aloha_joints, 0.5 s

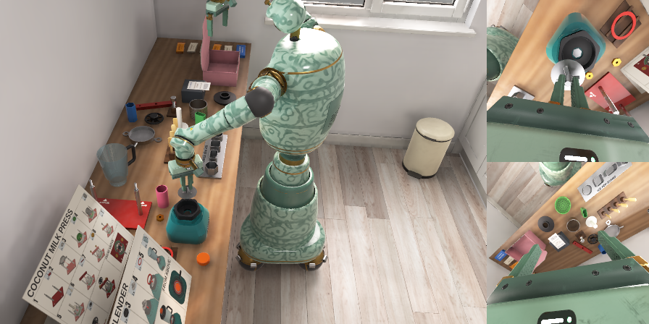R joints 139 8 -98 78 -90 121 -152, 411 2 491, 0 0 -100, 0 100 0, 110. L joints 45 127 -78 111 125 -61 -40, 171 614 186, 0 1 -100, 61 79 1, 13. Torso joints 351. Base. Camera -494 1497 1285, 34 -67 -66, -88 -48 4
[0.793, 2.219, -1.361, 1.941, 2.186, -1.065, -0.697, 0.12, 2.426, 0.140, -1.703, 1.356, -1.574, 2.116, -2.651, 1.00, 0.351, 0.000, 0.000, 0.000]

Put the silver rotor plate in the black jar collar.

[0.836, 2.193, -1.447, 1.833, 2.212, -1.056, -0.819, 0.00, 2.426, 0.142, -1.703, 1.356, -1.574, 2.115, -2.651, 1.00, 0.351, 0.000, 0.000, 0.000]
